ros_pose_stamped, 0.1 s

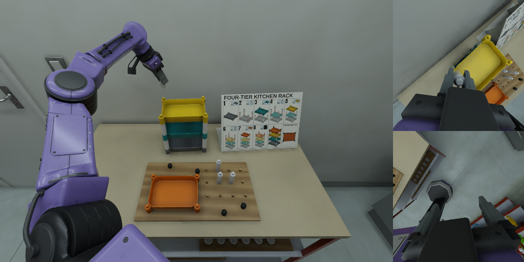R 373 -454 474, 0 0 -100, 0 -100 0, 94. L 598 614 362, 41 -10 -91, -21 -98 1, 24. Base. Head 38 44. Camera 116 50 734, 57 44 -69, 61 -79 0
right_pose: {position: {x: 0.3725, y: -0.4538, z: 0.4744}, orientation: {x: -1.000, y: 0.000, z: 0.000, w: 0.000}}
right_gripper: {position: 0.0940}
left_pose: {position: {x: 0.5981, y: 0.6142, z: 0.3618}, orientation: {x: 0.971, y: -0.103, z: 0.212, w: 0.027}}
left_gripper: {position: 0.0240}
base: {forward: 0.0000, left: 0.0000, turn_left: 0.000}
head: {pan: 0.656, tilt: 0.761}

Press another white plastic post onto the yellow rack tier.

right_pose: {position: {x: 0.3725, y: -0.4536, z: 0.4745}, orientation: {x: -1.000, y: 0.000, z: 0.000, w: 0.000}}
left_pose: {position: {x: 0.6014, y: 0.6281, z: 0.3285}, orientation: {x: 0.971, y: -0.101, z: 0.214, w: 0.023}}
left_gripper: {position: 0.0001}
base: {forward: -0.0001, left: -0.0001, turn_left: 0.000}
head: {pan: 0.654, tilt: 0.761}
